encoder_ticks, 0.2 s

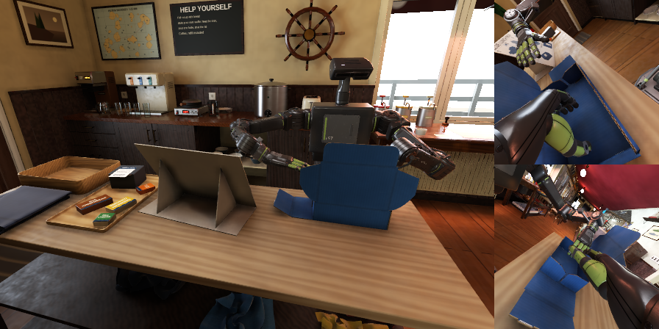R joints 81 55 -77 82 138 -70 -72, 496 -193 111, 0 37 -93, 1 93 37, 34, tips 67 94 80, 26 139 103, 4 149 106, -18 144 99, -40 122 85. L joints 64 28 -51 90 87 -87 -38, 486 65 62, 0 4 -100, 0 100 4, 69, tips 15 -5 124, 21 -89 125, 4 -89 125, -12 -90 122, -28 -92 108. Torso joints 326. Base. Camera 1386 -122 518, -90 -25 -36, -26 97 -1
2966,2677,1170,2976,3621,1246,1231,34,67,94,80,26,139,103,4,149,106,-18,144,99,-40,122,85,2781,2364,1467,3067,3039,1059,1620,69,15,-5,124,21,-89,125,4,-89,125,-12,-90,122,-28,-92,108,326,0,0,2048

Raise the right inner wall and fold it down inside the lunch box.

2966,2677,1170,2976,3621,1247,1231,80,43,6,125,22,110,123,4,112,125,-14,119,118,-32,110,98,2781,2364,1467,3067,3039,1059,1620,69,15,-5,124,21,-89,125,4,-89,125,-12,-90,122,-27,-92,108,326,0,0,2048
